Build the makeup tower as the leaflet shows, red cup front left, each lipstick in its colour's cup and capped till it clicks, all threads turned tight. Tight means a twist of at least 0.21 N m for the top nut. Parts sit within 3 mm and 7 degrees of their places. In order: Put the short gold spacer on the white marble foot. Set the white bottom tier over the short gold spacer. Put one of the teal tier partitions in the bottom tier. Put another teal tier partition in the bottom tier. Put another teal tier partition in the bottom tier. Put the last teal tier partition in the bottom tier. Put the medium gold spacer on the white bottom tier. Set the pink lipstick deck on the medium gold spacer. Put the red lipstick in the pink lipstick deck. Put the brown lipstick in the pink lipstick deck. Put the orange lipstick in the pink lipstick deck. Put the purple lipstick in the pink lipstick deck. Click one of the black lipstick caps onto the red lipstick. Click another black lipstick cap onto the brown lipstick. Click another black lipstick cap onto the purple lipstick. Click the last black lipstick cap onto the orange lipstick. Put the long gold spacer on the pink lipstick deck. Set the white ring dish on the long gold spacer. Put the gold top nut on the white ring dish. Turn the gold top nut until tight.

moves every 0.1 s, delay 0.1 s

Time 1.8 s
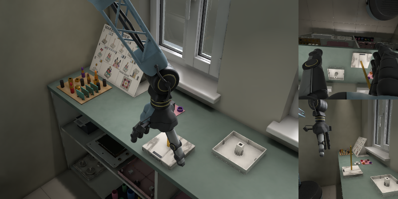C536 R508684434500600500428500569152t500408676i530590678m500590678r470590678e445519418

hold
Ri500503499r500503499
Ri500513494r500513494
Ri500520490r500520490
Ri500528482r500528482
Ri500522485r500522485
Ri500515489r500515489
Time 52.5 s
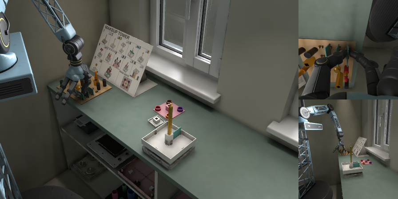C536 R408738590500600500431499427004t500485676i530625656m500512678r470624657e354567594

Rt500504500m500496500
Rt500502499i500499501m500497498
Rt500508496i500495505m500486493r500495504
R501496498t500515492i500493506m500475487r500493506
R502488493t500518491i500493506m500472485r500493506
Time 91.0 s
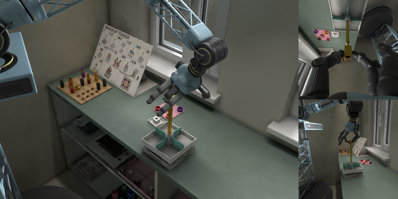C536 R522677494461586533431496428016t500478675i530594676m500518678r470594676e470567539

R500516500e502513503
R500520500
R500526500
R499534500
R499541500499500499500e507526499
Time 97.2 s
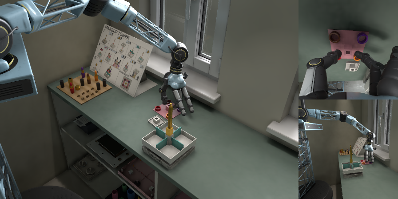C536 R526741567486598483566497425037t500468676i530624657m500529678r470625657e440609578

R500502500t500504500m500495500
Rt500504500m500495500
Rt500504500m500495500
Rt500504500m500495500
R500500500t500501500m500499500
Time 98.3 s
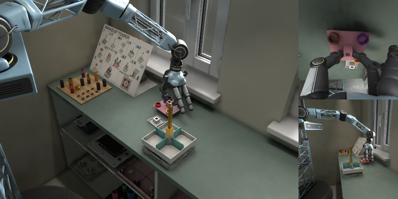C536 R526734567487598483566497425019t500476675i530618663m500519677r470617664e439604579

R500439496i500492505r500492505e487461505
R500439491i500492505r500492505e489460502
R500439484i500493504e491458499
R499443475499499501500i500492505r500494504e493459496
R498446469i500493504r500494503e494460494
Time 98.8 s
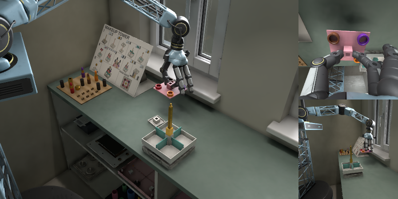C536 R526703563487598484566496425019t500476675i530606671m500519678r470606671e433582581

R498451462499499501500e496464492
R498456456500498501500e497467491
R497462451i500498501r500497501
R497467447499499501500r500496502
R497473444499498500500
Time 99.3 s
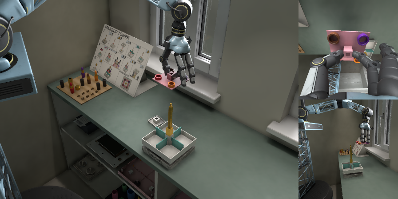C536 R525679543487598484568497427019t500476675i530599675m500519678r470599674e431563576

R497478442499498500500e509479485
R497483440499498501500e511484485
R497488440499498501500e515488483
R497495443e516490483
R497501448499499500500e517494484
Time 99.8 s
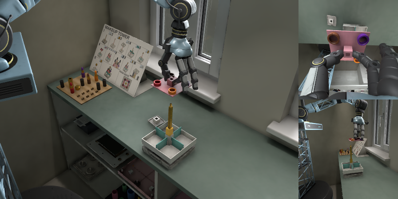C536 R523668512488598483571497430019t500476675i530598675m500519678r470596676e436551567

R498508463499499500500e515500489
R498511477499499500500e511504494
R499508490e505504498
Re501503500
hold
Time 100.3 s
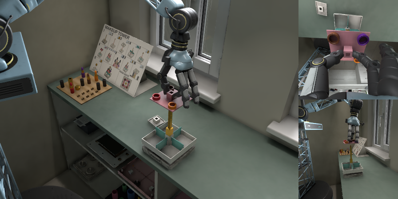C536 R522672495488598483572497431019t500476675i530598675m500519678r470596676e443550562

hold
R500505500
R500511499501500500500
R500513499
R500511498501500499500
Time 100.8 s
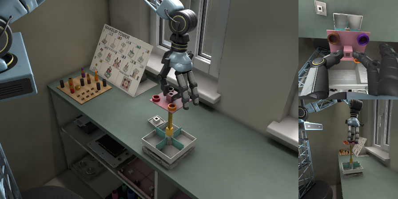C536 R521674495488598483572497431019t500476675i530598675m500519678r470596676e444552562

R500509499
R500507500
R500504500
hold
hold
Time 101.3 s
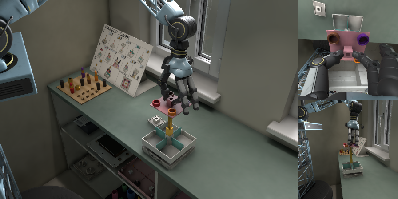C536 R522678495489598483572497431019t500476675i530598675m500519678r470596676e445553561

hold
R500506500
R500513500e504510502
R500520500e507515502
R500526500e508516501
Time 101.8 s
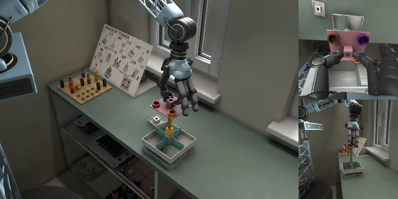C536 R522681495489598483572497431019t500476675i530598675m500519678r470596676e446555561

R500535500e511520500
R500541500e513525500
R500543500e513527500
R500539500e511524499
R499529500e508518499
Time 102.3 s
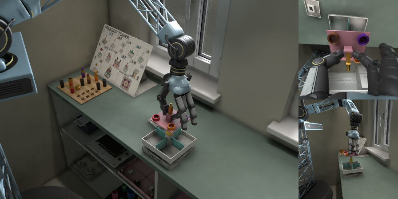C536 R522700495488598483572497431019t500476675i530598675m500519678r470596676e452567562

R500519500
R500509500
hold
hold
hold
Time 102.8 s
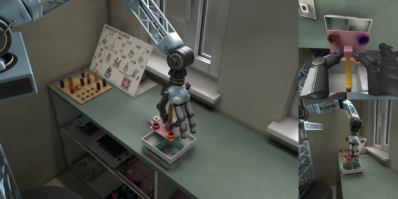C536 R522709495489598483572497431019t500476675i530598675m500519678r470596676e455572561

Rt500510497m500485495
R500500500t500499500m500499500
Rm500501500
R500501500t500499500
hold
Rt500499500m500500499
Rt500495500i500502499m500505500r500502499
Rt500491500i500514492m500509500r500515492
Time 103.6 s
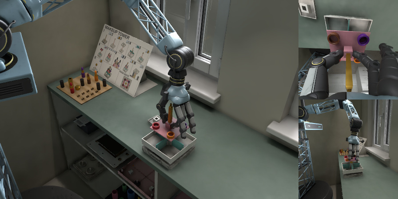C536 R522709495489598484572497431024t500474676i530598675m500522678r470596676e455572561

Ri500516490m500509500r500517490
Rt500496500i500515490m500505500r500516490
R500500499t500501500i500512491m500501500r500514490e503495495
Rt500502500i500511491r500513490e507484487
Ri500509493r500510492e510476480
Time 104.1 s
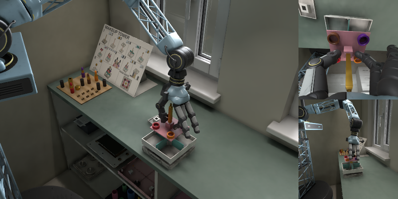C536 R522709495489598483572496431039t500467676i530617663m500530678r470617664e455571560

Ri500506495e511474477
Re511477477
R499500501e511480477
Rr500501499e510480477
Re510482476
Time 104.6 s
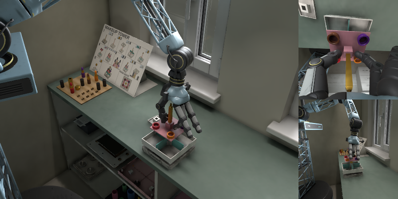C536 R522709495489598483572496431038t500468676i530624658m500530678r470624658e460559549

Re509484478
hold
hold
hold
hold
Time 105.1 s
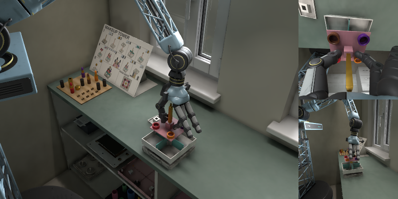C536 R521709495489598483572496431038t500468676i530623658m500530678r470625657e463553541

hold
R500489500
R500476500t500501500m500499500
R500464500t500504500m500496500
R499459499
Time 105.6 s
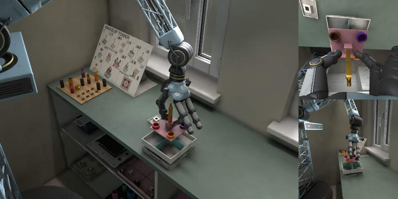C536 R522703495489598484572496431037t500469676i530623658m500529678r470625657e461550541

R500456500t500501500m500499500
R498456503500500501500t500505499i500499500m500492498r500497502
R493458507t500501500i500501498m500499500r500500499
R485462512t500503499i500501498m500495499r500500501e472475507
R474468522t500508498i500501499m500488497r500497503e465475513
